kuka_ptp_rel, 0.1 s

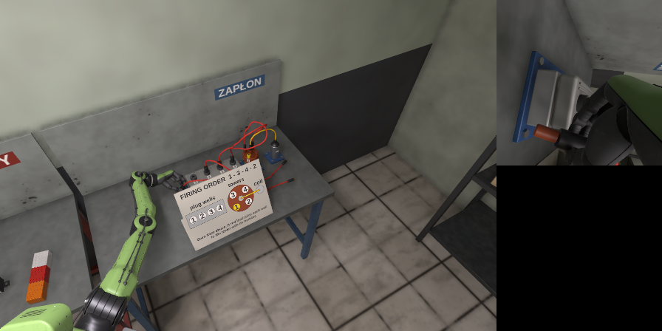R joints 20 72 35 -88 25, 134 -827 108, -82 3 -57, -5 -100 1, 16, tips 14 29 124, 23 58 125, 7 62 125, -10 43 56. Torso joints 643. Base. Camera -439 25 1348, 17 -64 -75, -97 -25 -1

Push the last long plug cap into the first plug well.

PTP_REL {A1 -0.69, A2 0.38, A3 0.64, A4 -0.11, A5 -0.27}
GRIP(0.8)
